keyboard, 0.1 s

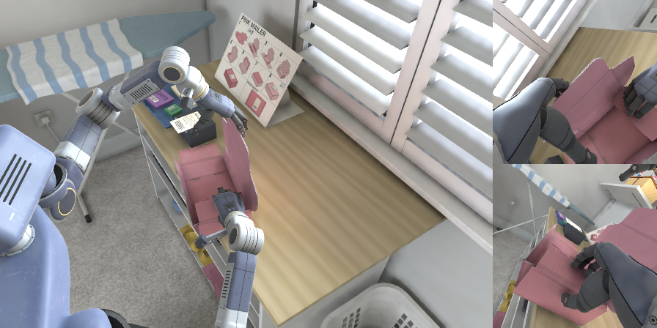R -81 929 696, -14 90 42, -27 -45 85, 53, tips 15 15 125, 21 79 126, 4 87 125, -13 77 122, -28 78 109. L -80 729 819, -9 100 -1, -99 -9 -11, 96, tips 16 20 119, 21 -114 120, 4 -114 121, -13 -114 118, -28 -111 97. Base. Camera 1773, -1 72 69, 100 1 0

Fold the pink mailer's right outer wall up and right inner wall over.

R> d1 r1 s2 i3 j1 x8 thumb 1 4 0 middle 0 -2 0 little 0 1 0
